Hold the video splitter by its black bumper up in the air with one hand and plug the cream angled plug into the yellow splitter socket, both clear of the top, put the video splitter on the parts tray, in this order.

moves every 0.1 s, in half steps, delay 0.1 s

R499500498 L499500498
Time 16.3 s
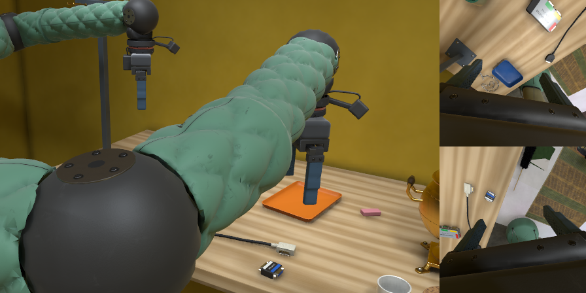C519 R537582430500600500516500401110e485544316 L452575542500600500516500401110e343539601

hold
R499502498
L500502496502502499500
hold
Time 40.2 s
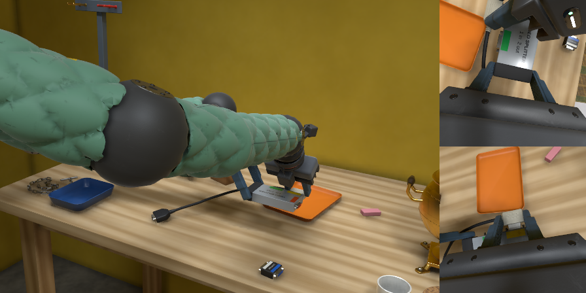C519 R552617507530579553586501449039e479540369 L526619506544587477453501412066e380597541

R493500490498498501500
R495500489498508501500
R493500490497502503500
R492498490497492503500 L504498509501488497500
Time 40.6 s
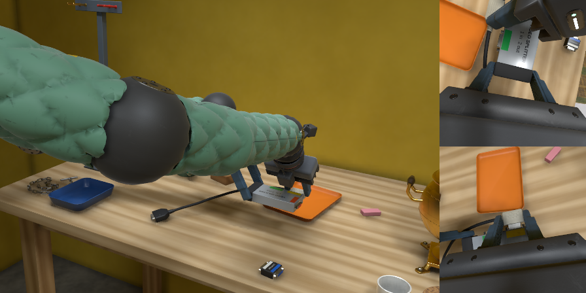C519 R552617506531579553586501449039e479541369 L526620506544587477454501411066e381597541

R493498488496498502500
R495500487496508502500 L504498509
R493500490499504503500
R493500490499494503500e504492500
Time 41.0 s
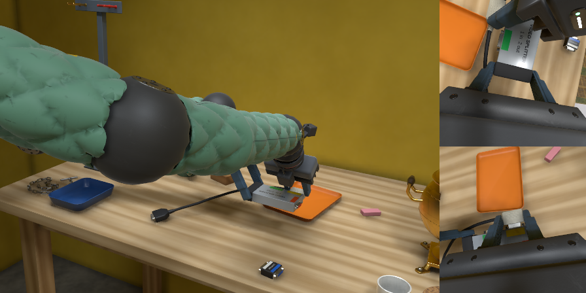C519 R552617506530579553586501449039e479541368 L526620506544587477454500411066e380597541

Re504490500
R493500490496500502500
hold
hold
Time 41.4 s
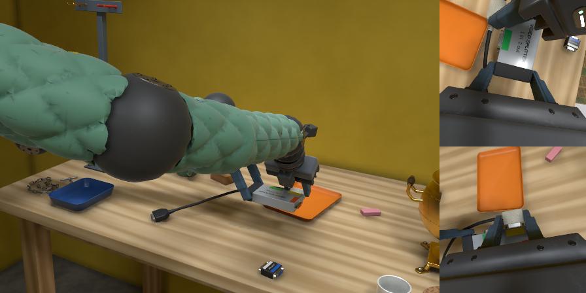C519 R551617506529579553587501451039e480540368 L526620506544587477454500411066e380597541

hold
R494500492493502505500 L505496511504490498500
R494502492490500507500 L503496512
R494502492486500508500
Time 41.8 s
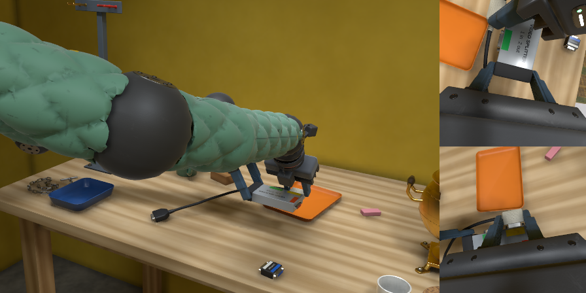C519 R551617506528581551587501451039e480539370 L526619507544587477453501412066e380597541

R493502490486500508500 L502498510
R493502490490498507500
R495502489493498505500
R497502488494502502500
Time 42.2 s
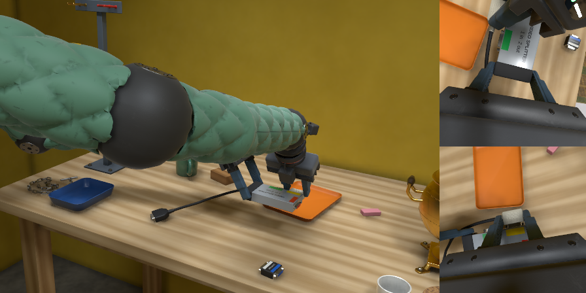C519 R551617506525585547587502451039e480538373 L525620507544587477453501412066e380597541

R497500488494506502500
R496500491494504502500
R494500492496500502500
hold
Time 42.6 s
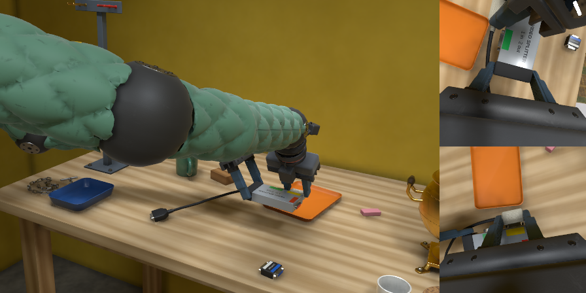C519 R551617506525586545586501450039e480537374 L525620507544587477453501412066e380597541

hold
R496500491496498502500
hold
hold
R496500495498500501500 L502498506502494499500
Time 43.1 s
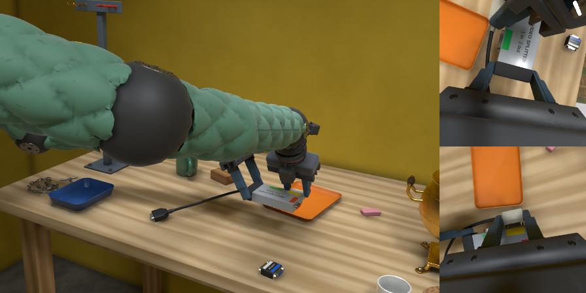C519 R551617506525586545587501450039e480537374 L525620507544587477454501411066e380597541

R497498499500500500500 L498498501501496497500
R498498501502500499500 L497498497501500497500
R501500502 L498498494499504498500
L497498493
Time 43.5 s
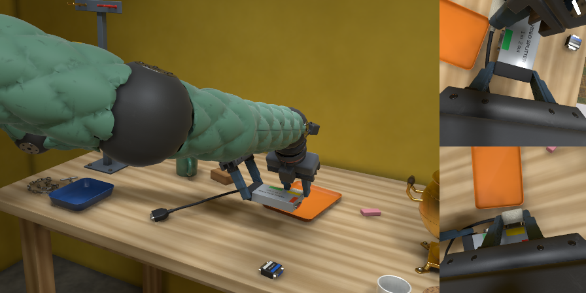C519 R551617506525585546587502450039e479538374 L525619507545587478453502412066e380597541

hold
L498498496500500500500
R499498498 L499498498500498500500
hold
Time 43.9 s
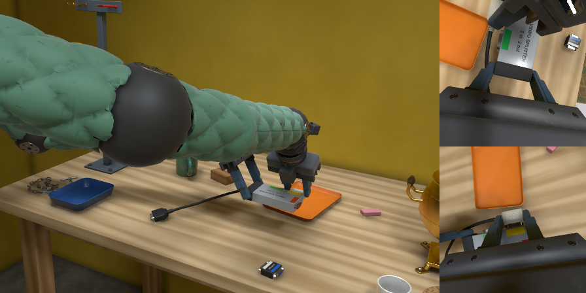C519 R552617506525585546587502450039e479538374 L525619507545587478453501412066e380597541

hold
R497498499500502500513
hold
hold
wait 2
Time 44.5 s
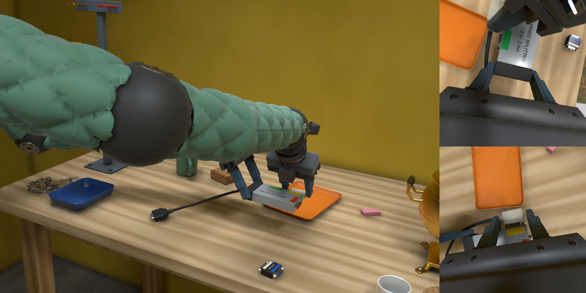C519 R551617507525585546586502450052e479538374 L525619507545587478454501411066e380597541

R498492496
R498480494 L499498498
R499464487 L503498503499494498500
R500452480 L510498509499486498500
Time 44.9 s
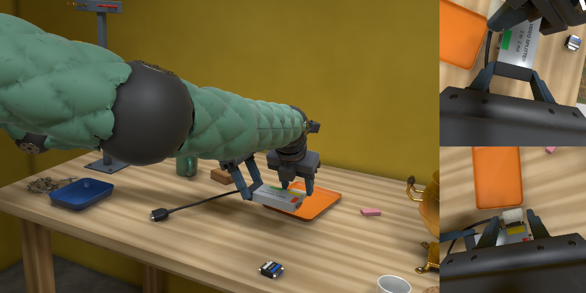C519 R551614506525585546586502450052e481536372 L526619507545587478454501411066e380597541

R508448462e516470461 L520498517501476497500
R512454447e517470452 L528498525501470497500
R519460438e514476446 L533498527499464498500
R517466443e510482452 L533498527499464498500
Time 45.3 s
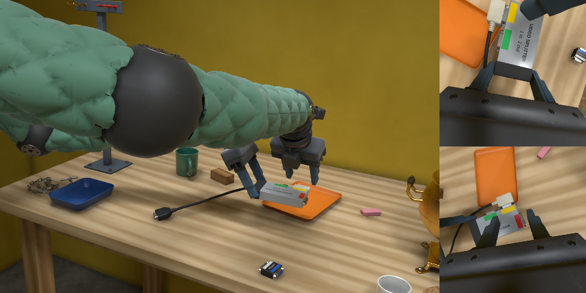C519 R554604498525585546586502449052e484530361 L530619512548586486471501404066e383599537

R512476456 L532498530501462497500
R508484473 L530498531501462497500
R501492487 L530498529501462497500
L530498529501464497500
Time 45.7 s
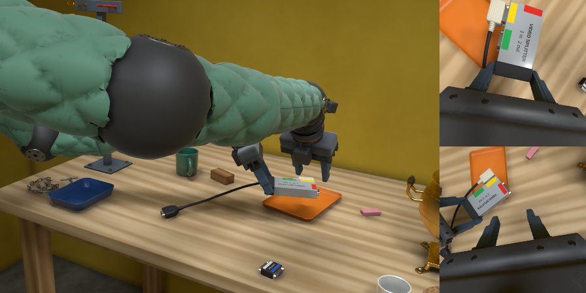C519 R556600490525585546586502450052e485528355 L538619518551586500499501400066e389600531

L531498528501464497500
L532500530499462498500
L530502529499464498500
R499500498 L530502529501464497500
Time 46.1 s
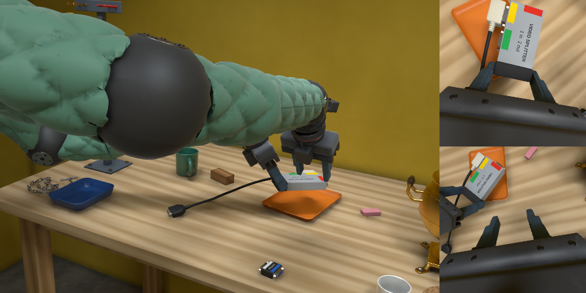C519 R556599490525585546586502450052e485528355 L545620525549586514526500404066e396599524

L529508527502462499500
R498500496 L527516528502464499500
L522534521501472497500
L515552515501480497500
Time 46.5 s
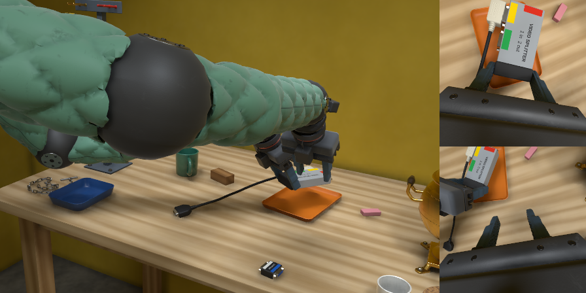C519 R556600490525585546586502450052e485528355 L551623531544586526551500414066e403598518

L507548506502488499500
L501534502
L498516496
hold
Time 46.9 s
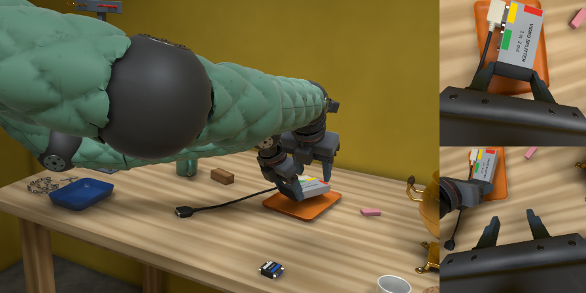C519 R556600490525585546586502450052e485528355 L552632533542586530557500418066e404599515

hold
L497498499
hold
L499502498
L501508497
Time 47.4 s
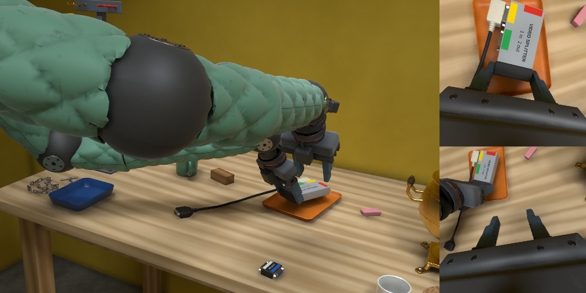C519 R556600490525585546586502450052e485528355 L552633533542586529557500418066e404599515

L501514497501502497500
L499518498
L499518498
L499514498502500499500
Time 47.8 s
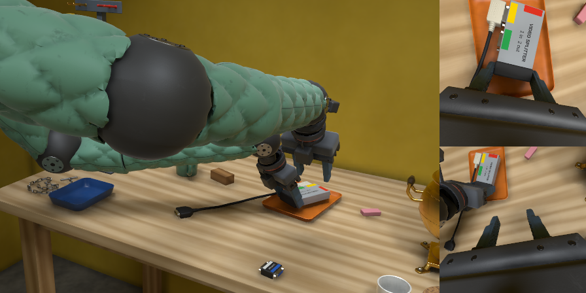C519 R556600490525585546586502450052e485528355 L553637533543585529556500417066e404599515

L497510499
L497506499
hold
hold
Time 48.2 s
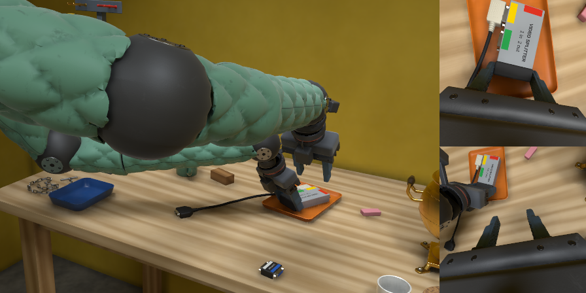C519 R556600490525585546586502450052e485528355 L553638533543585529556500417066e404600514

L499502498500500500513
hold
hold
hold
hold
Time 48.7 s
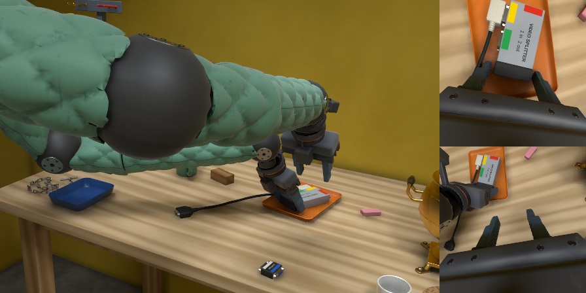C519 R556600490525585546586502450052e485528355 L553638533543586529556500417079e404600514

hold
L497492499
L497480499
L496456495
L489430489
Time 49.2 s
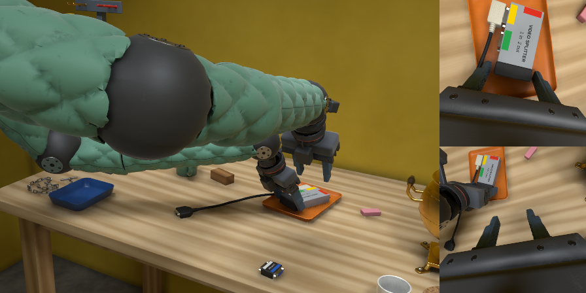C519 R556600490525585546586502450052e485528355 L553636533543585529556500417079e404599515

L480414484
L474412480
L475428482
L482448488
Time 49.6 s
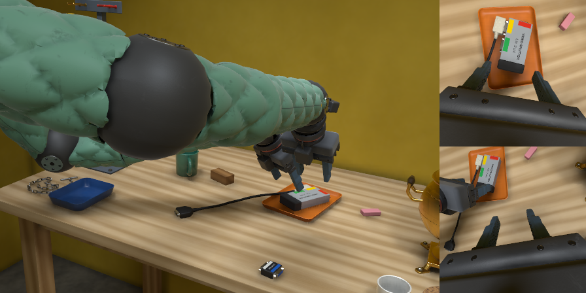C519 R556600490525585546586502450052e485528355 L549618530543585529556500417079e402599517

L489472494
L495488498
hold
hold
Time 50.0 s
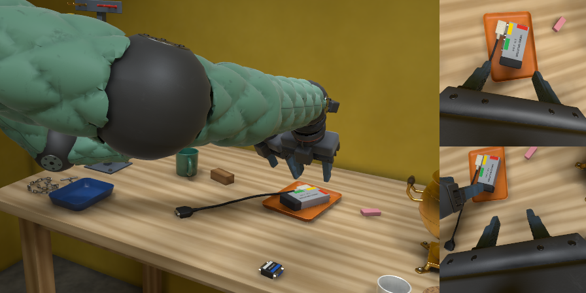C519 R556600490525585546586502450052e485528355 L547613529543585529556500417079e402599517

hold
hold
hold
hold
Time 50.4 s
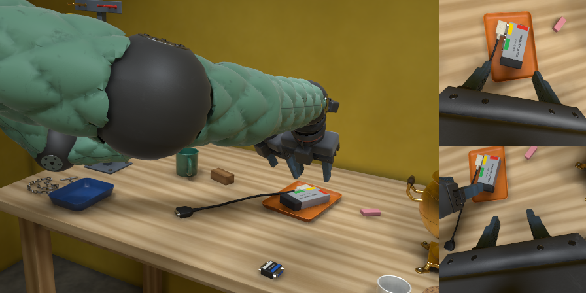C519 R556600490525585546586502450052e485528355 L547613529543585529556500417079e402599517

hold
hold
hold
hold
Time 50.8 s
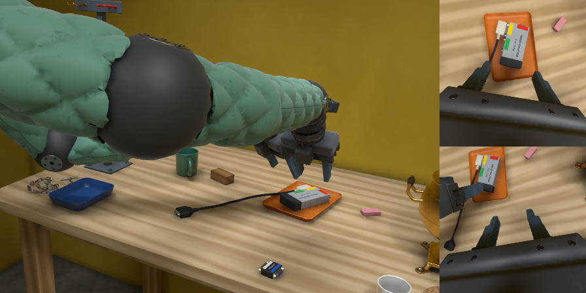C519 R556600490525585546586502450052e485528355 L547613529543585529556500417079e402599517

done
